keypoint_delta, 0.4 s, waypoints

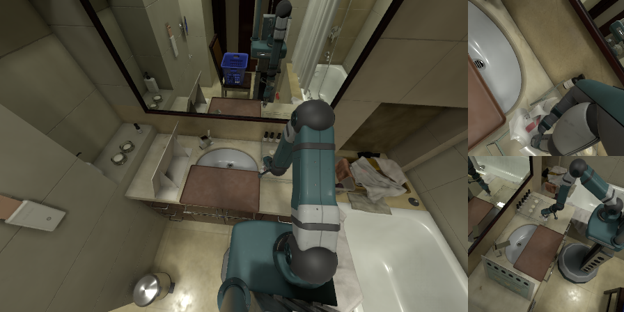R 204 833 490, 14 99 3, -14 -2 99, 0, tips 14 35 124, 17 51 125, 6 45 63. Base. Head 8 55. Camera 1756, 0 82 57, 100 0 0

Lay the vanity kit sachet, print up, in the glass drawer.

R627551549498499493507499493t501509497i501492497m500500501 B500500500 E500500
